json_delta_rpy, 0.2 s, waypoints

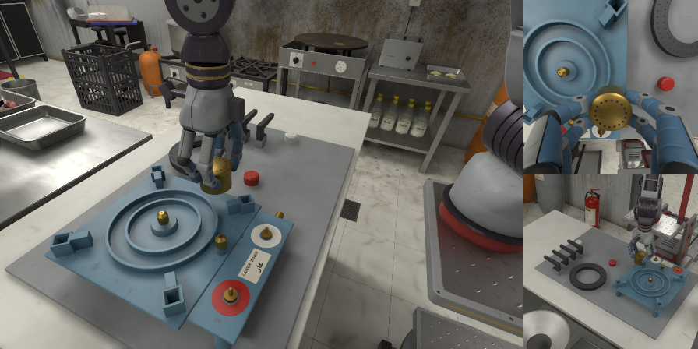R 773 236 141, 0 0 -100, -1 -100 0, 39, tips 19 -27 146, 18 27 146, -18 27 146, -18 -27 146. Base. Camera 553 557 417, 31 -74 -59, -91 -41 4

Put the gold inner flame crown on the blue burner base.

{"arm": {"position": {"x": 47.0, "y": 82.7, "z": -1.1}, "rotation": {"roll": 0.3, "pitch": -0.2, "yaw": 0.3}, "grip": 0.19, "thumb": {"thumb_x": -0.3, "thumb_y": 11.9, "thumb_z": -3.4}, "index": {"index_x": 0.0, "index_y": -16.7, "index_z": -4.8}, "middle": {"middle_x": 0.0, "middle_y": -15.6, "middle_z": -4.7}, "ring": {"ring_x": 0.0, "ring_y": 16.6, "ring_z": -4.7}}, "base": {"forward": 0.1, "left": 0.0, "turn_left": 0.0}}
